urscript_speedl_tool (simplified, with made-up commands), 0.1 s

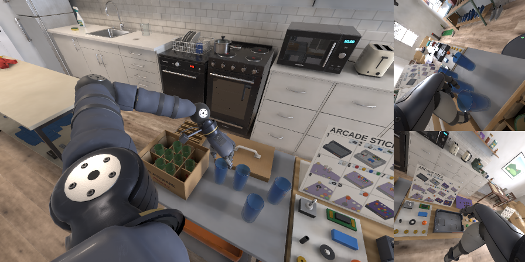R 452 203 -26, 0 100 0, 81 0 58, 96, tips 15 -12 123, 21 106 124, 4 106 125, -13 107 122, -28 104 102. L 99 534 413, 14 98 14, -70 0 71, 41, tips 15 -9 125, 15 -85 126, 7 -44 74, -10 -40 66, -21 -39 60. Base. Head 54 42. Camera 1474, 0 67 74, 100 0 0

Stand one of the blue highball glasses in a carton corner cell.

right: speedl(in_tool([0.000, 0.000, 0.000, 0.00, 0.00, 0.00]), a=5)
right: rq_move(0)
right: set_thumb([0.000, 0.000, 0.000])
right: set_index([0.000, 0.000, 0.000])
right: set_middle([0.000, 0.000, 0.000])
right: set_ring([0.000, 0.000, 0.000])
right: set_little([0.000, 0.000, 0.000])
left: speedl(in_tool([0.008, 0.001, 0.034, 0.00, -0.10, 0.00]), a=5)
left: rq_move(145)
left: set_thumb([0.000, 0.000, 0.000])
left: set_index([0.000, 0.000, 0.000])
left: set_middle([0.000, 0.000, 0.000])
left: set_ring([0.000, 0.000, 0.000])
left: set_little([0.000, 0.000, 0.000])
set_base([0.000, 0.000, 0.00])
set_head([0.00, 0.00])
